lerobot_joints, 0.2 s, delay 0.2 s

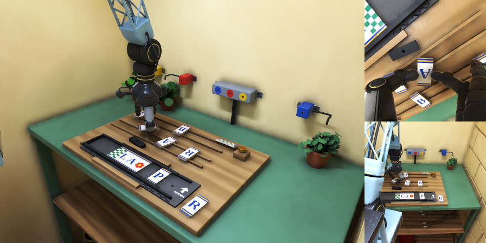R joints 1 36 11 121 -12 22 -50, 606 85 876, 2 4 -100, 36 93 4, 27, tips 0 -27 158, 30 111 168, 0 23 160, -30 111 167. Torso joints 541. Camera 231 -704 1330, 49 75 -45, 84 -55 1
{"j1.pos": 1.4, "j2.pos": 36.4, "j3.pos": 11.0, "j4.pos": 121.3, "j5.pos": -11.8, "j6.pos": 22.2, "j7.pos": -50.4, "grip.pos": 18, "thumb_x.pos": 0.0, "thumb_y.pos": -27.2, "thumb_z.pos": 158.2, "index_x.pos": 30.3, "index_y.pos": 110.8, "index_z.pos": 167.8, "middle_x.pos": 0.0, "middle_y.pos": 23.0, "middle_z.pos": 160.2, "ring_x.pos": -30.3, "ring_y.pos": 111.2, "ring_z.pos": 167.2, "t1.pos": 540.9}

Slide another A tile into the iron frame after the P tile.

{"j1.pos": 12.2, "j2.pos": 34.8, "j3.pos": 9.8, "j4.pos": 124.9, "j5.pos": -5.4, "j6.pos": 20.7, "j7.pos": -80.4, "grip.pos": 8, "thumb_x.pos": 0.0, "thumb_y.pos": -24.6, "thumb_z.pos": 156.7, "index_x.pos": 30.3, "index_y.pos": 113.8, "index_z.pos": 165.7, "middle_x.pos": 0.0, "middle_y.pos": 20.0, "middle_z.pos": 159.2, "ring_x.pos": -30.3, "ring_y.pos": 112.5, "ring_z.pos": 166.0, "t1.pos": 540.1}
